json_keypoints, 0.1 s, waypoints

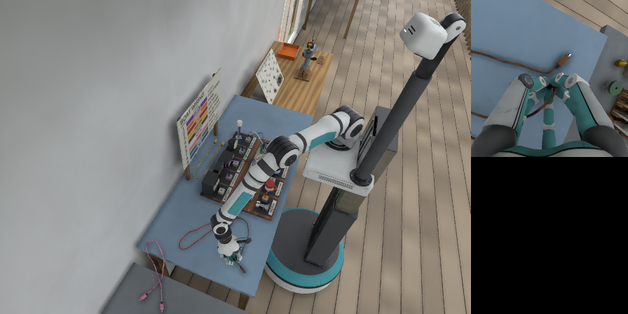R 341 548 845, -34 9 -94, 53 84 -11, 13, tips 0 -15 147, 16 -5 147, 9 12 147, -10 10 146, -13 -2 146. Base. Camera 182 1066 2196, 22 -62 -76, -93 -38 4
{"arm": {"points": [381.5, 537.0, 957.3, 332.5, 534.3, 846.6, 349.8, 562.1, 843.1], "thumb": [0.0, -14.5, 146.5], "index": [15.5, -4.5, 147.3], "middle": [8.6, 12.1, 146.9], "ring": [-9.6, 10.2, 146.1], "little": [-12.9, -2.4, 145.9]}, "base": [0.0, 0.0, 0.000]}

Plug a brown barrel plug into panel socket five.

{"arm": {"points": [371.8, 539.4, 958.1, 333.7, 533.9, 843.3, 351.1, 560.6, 840.7], "thumb": [0.0, -14.3, 146.4], "index": [13.7, -4.5, 146.0], "middle": [7.9, 11.7, 146.2], "ring": [-8.6, 11.2, 146.1], "little": [-13.9, -3.4, 146.4]}, "base": [0.5, 0.0, 0.000]}
